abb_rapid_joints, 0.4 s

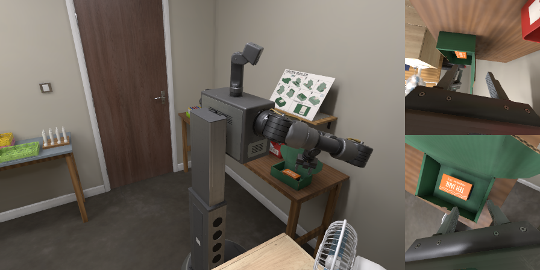R joints 68 34 -90 109 -63 -27 -60, 490 -135 120, 22 28 -94, 59 -80 -10, 65. L joints 53 38 -62 79 -58 17 25, 561 150 159, 4 -81 -59, 99 -3 11, 64. Torso joints 853. Base. Camera -681 -880 928, 48 78 -41, 85 -52 -1
T_ROB_R: MoveAbsJ [68.0,33.7,-89.6,108.5,-62.7,-27.1,-60.3], vmax, fine, tool0;
T_ROB_R: g_MoveTo 64.6;
T_ROB_L: MoveAbsJ [53.5,38.1,-61.6,79.1,-58.1,17.4,25.3], vmax, fine, tool0;
T_ROB_L: g_MoveTo 64.4;
Set_torso [853.0];
Set_base [0.0,0.0,0.0];

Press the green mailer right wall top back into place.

T_ROB_R: MoveAbsJ [62.9,35.2,-87.0,103.1,-55.1,-34.1,-41.9], vmax, fine, tool0;
T_ROB_L: MoveAbsJ [61.3,26.5,-66.0,54.9,-62.0,27.1,24.3], vmax, fine, tool0;
